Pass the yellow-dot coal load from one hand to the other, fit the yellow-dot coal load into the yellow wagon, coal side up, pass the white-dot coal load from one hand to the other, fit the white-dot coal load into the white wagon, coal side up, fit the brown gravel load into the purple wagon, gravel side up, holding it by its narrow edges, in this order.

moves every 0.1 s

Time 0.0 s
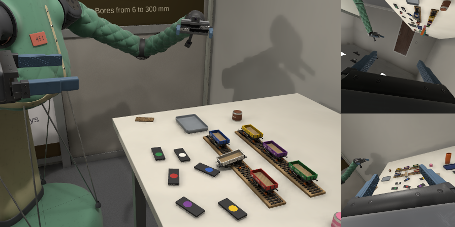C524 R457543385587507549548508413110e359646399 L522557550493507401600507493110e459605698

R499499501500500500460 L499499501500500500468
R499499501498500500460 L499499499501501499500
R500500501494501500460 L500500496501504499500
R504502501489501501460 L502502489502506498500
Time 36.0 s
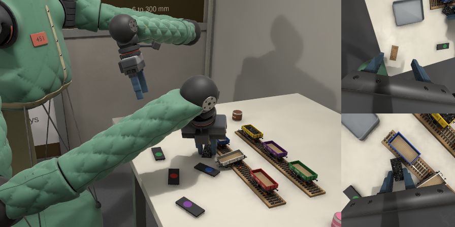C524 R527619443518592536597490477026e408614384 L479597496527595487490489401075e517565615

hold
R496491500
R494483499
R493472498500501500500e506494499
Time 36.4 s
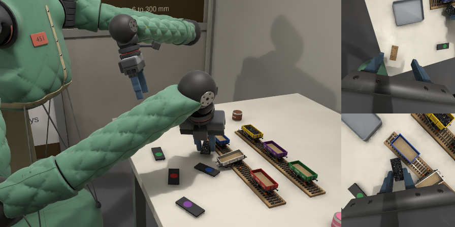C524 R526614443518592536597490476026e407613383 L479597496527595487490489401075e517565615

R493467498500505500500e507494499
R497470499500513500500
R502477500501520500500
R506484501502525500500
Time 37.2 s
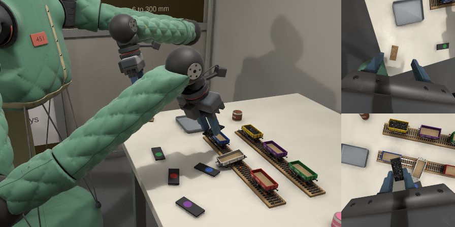C524 R530602442538589525567493426026e409614384 L479597496527595487490489401075e517565615

R509500502505525497500
R508501501506523497500
R507502502506521497500
R505503502505517497500
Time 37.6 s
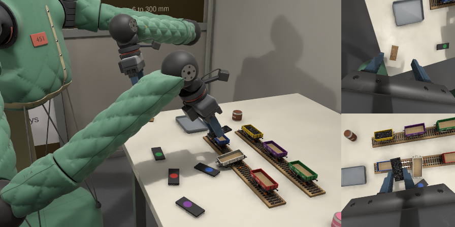C524 R533603442548586520542497409026e408619388 L479597496527595487490489401075e517565615

R504503502504513497500
R502503501503510498500
R501503501502506499500
hold
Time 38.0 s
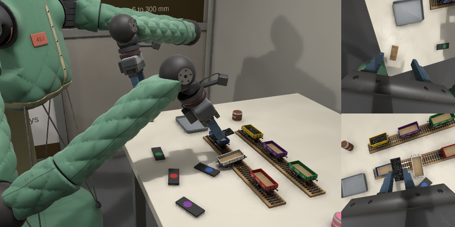C524 R534605443553583516528501404026e407623390 L479597496527595487490489401075e517565615

R500500501500501500500
hold
R499498501
R499498500
R501498495501499498500
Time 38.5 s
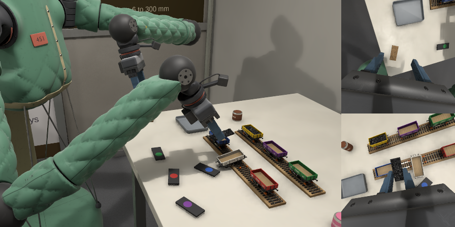C524 R534605442553583516527501404026e407623390 L479597496527595487490489401075e517565614

R503499489503499497500
R504500481506499496500
R505502477508499494500e485510501
R506504476508499494500e484512502
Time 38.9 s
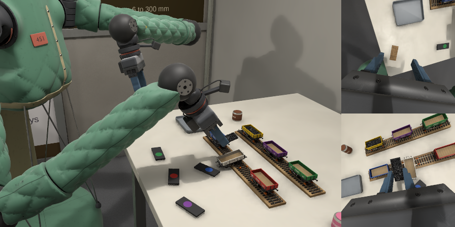C524 R536606435557579523529507405026e402625389 L479597496527595487490489401075e517565614

R505507480507499494500
R504507485504499496500
R502507492
R501504497500500500500
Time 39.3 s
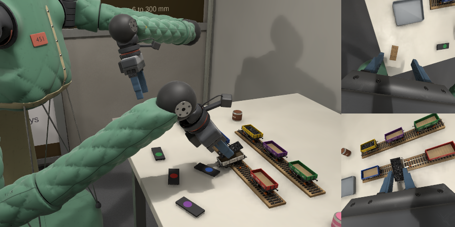C524 R538609429561574529531511406026e397628389 L479597496527595487490489401075e517565615

R500503500
R500502502
R499502501
R499500500
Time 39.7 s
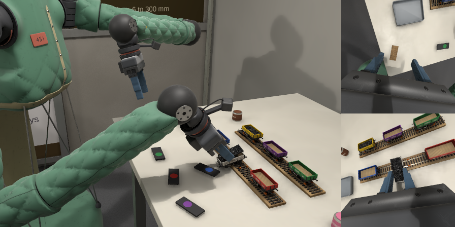C524 R539611428561574529531512406026e396628389 L479597496527595487490489401075e517565615

R499499499
R500499500497501499500
R500499501494502498500
R499499502493503498500
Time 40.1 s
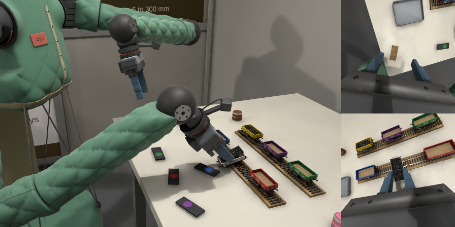C524 R539612428562574525530507405026e396628388 L479597496527595487490489401075e517565615

R499499501493503498500
R498499501495502499500
R498499501
R498499501499500504500
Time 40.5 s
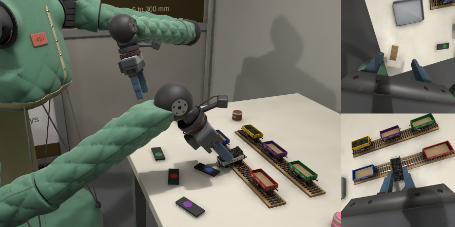C524 R538612428564575518527500404026e395627388 L479597496527595487490489401075e517565615

R499499501498500507500
R500499501498500507500
R500499502498500506500
R500499501498500505500
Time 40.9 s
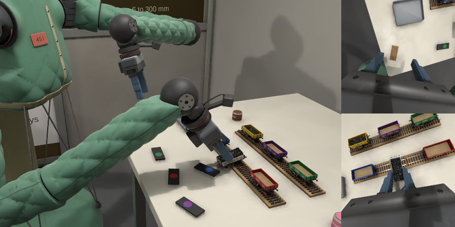C524 R538612428557581516527500404026e400624387 L479597496527595487490489401075e517566615

R500499501499500505500
R499499501
hold
hold
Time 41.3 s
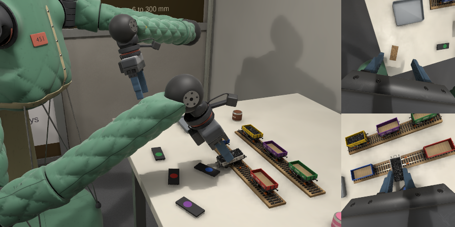C524 R538612428553583516527501404026e402623387 L479597496527595487490489401075e517566615

hold
R500499501500500500511
hold
hold
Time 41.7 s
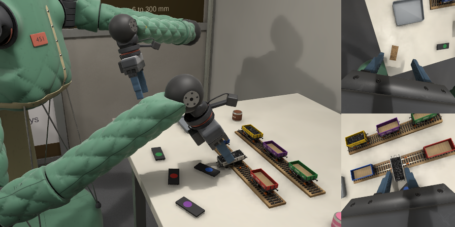C524 R538612428553583516527501404037e402623387 L479597496527595487490489401075e517565615

hold
hold
hold
R497498501499500502500
R494498500498500506500
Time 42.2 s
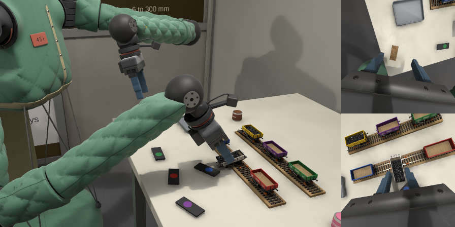C524 R538613428552584515527501404037e402623387 L479597496527595487490489401075e517565615

R490498498497500509500
R487499497496500511500
R485502497496500513500
R486503497496500513500
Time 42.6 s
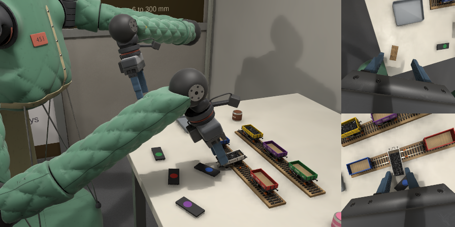C524 R533613427539592511527500404037e405618385 L479597496527595487490489401075e517565615

R488502497497500512500
R490502498497500510500e509489497
R493500500498500507500e507486494
R496500500498500505500e505487494
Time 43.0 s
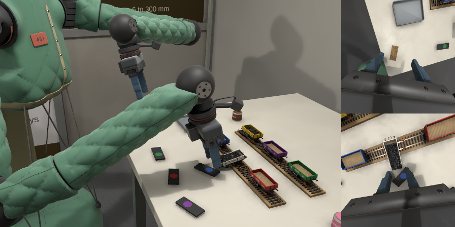C524 R529615425525597507527500404037e408613383 L479597496527595487490489401075e517565615

R498499500e504493497
hold
hold
R499498502500500500471
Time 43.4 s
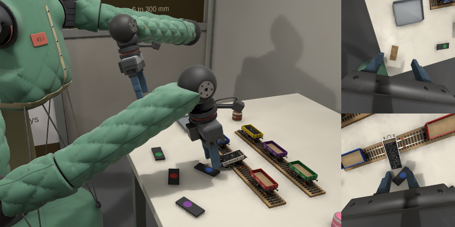C524 R529615425523597506527500404037e408611381 L479597496527595487490489401075e517565615

hold
hold
hold
hold
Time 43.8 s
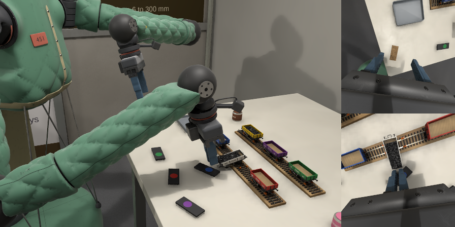C524 R529615425523597506527500404007e408611382 L479597496527595487490489401075e517565615

hold
R500498501
R501498501
R502497502
R503497502
R503497502
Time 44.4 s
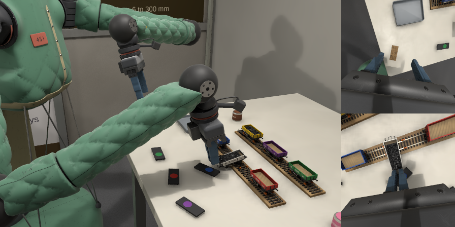C524 R530615426523597506527500404007e409611382 L479597496527595487490489401075e517565615

hold
R501497501
R501497501
R501498502
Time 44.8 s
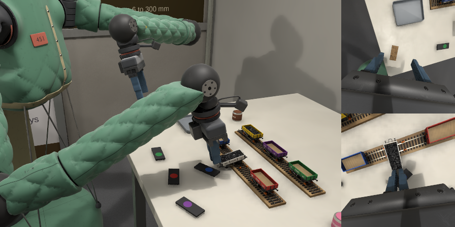C524 R531615426523597506527500404007e410611382 L479597496527595487490489401075e517565615

hold
R499498501
R497497500e500497498
R496497500e498493495
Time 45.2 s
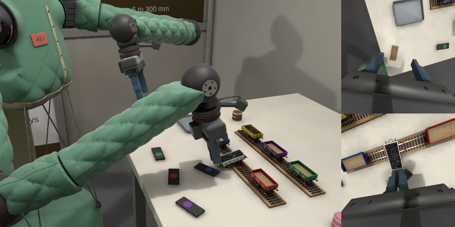C524 R531614426523597506527500404007e410610382 L479597496527595487490489401075e517565615

R496497500
hold
hold
hold
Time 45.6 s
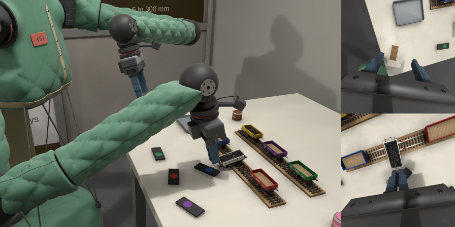C524 R530614426523597506527500404007e409609380 L479597496527595487490489401075e517565615

R499491501 L499504501502499498470e502488496
R499481500e506486494 L499511502505499496500e504478493
R498469497e507473488 L500518503506499496500e503483491
R498460493e506463483 L500522503506499496500e502487491
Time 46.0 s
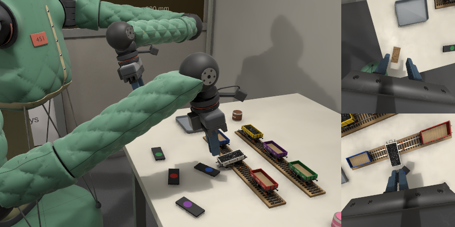C524 R530606424523597506527500404007e410603377 L479603497532595494492497400045e518559612

R497455490e505462483 L501519502504499497500e502487493
R495455485e503468486 L502512502e500488497
R494462483e498469486 L501505502501500500500
R494470483e496473488 L500501501501500500500
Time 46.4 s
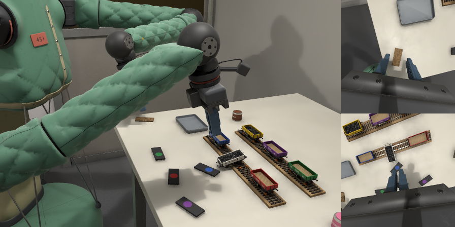C524 R528590418523597506527500404007e409587370 L480608497533594497492500400045e519554610

R495479486e497484493 L499499501
R497486491e501493498
R498492496
hold
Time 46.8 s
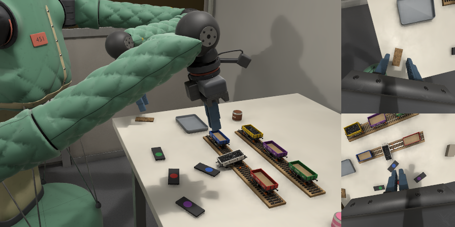C524 R527585414523597506527500404007e408582367 L480608497534594498492500400045e519554610

hold
hold
L502503500
L504508500
L505513500
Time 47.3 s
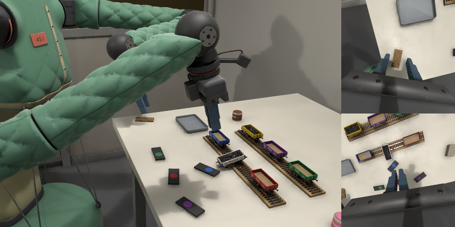C524 R527585414523597506527500404007e408582367 L481610497534594498492500400045e519555610

L505515501
L505516501
L504513501
L502510500
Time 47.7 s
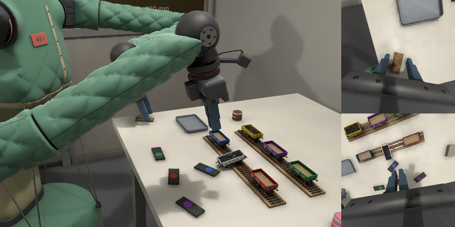C524 R527585414523597506527500404007e408582367 L483617497534594498492501400045e519559611

L501506500
hold
L500500501
L500499501499500500478
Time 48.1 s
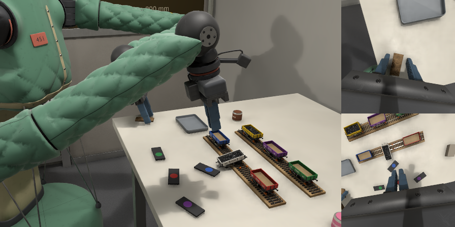C524 R527585414523597506527500404007e408582367 L484619497534594498492500400045e518560611

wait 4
L499498501500500500496
hold
hold
hold
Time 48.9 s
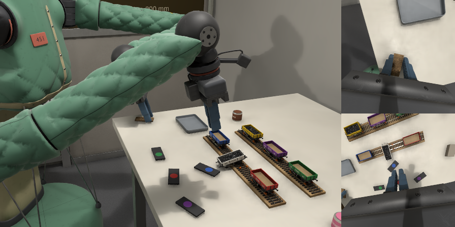C524 R527585414523597506527500404007e408582367 L484619497533594497492500400026e518560612

L501491500e500494497
L504482498
L512474493500502500500
L521472488501505501500
